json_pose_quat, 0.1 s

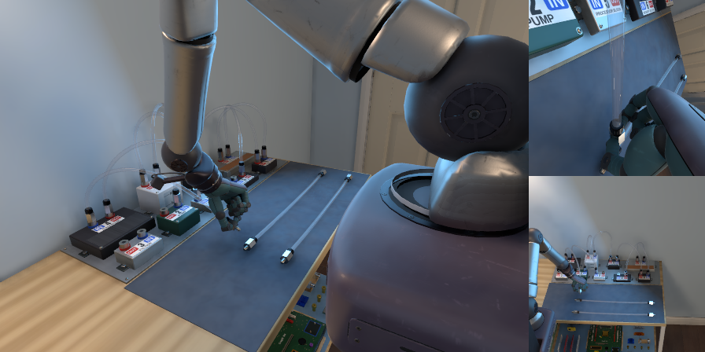R 465 -157 35, -41 6 -91, 23 -96 -17, 5, tips 20 32 108, 18 60 108, 6 44 63, -10 42 56, -22 41 52. Base. Camera 81 360 451, 46 -79 -40, -87 -49 -3
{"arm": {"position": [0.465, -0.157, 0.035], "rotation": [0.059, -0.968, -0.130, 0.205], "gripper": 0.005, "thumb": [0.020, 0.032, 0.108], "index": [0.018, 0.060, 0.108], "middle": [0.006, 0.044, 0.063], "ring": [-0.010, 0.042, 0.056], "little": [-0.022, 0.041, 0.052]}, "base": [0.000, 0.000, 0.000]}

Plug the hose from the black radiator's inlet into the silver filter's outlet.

{"arm": {"position": [0.472, -0.143, 0.077], "rotation": [0.049, -0.982, -0.116, 0.141], "gripper": 0.000, "thumb": [0.021, 0.058, 0.089], "index": [0.024, 0.036, 0.090], "middle": [0.006, 0.045, 0.063], "ring": [-0.011, 0.043, 0.056], "little": [-0.021, 0.042, 0.051]}}
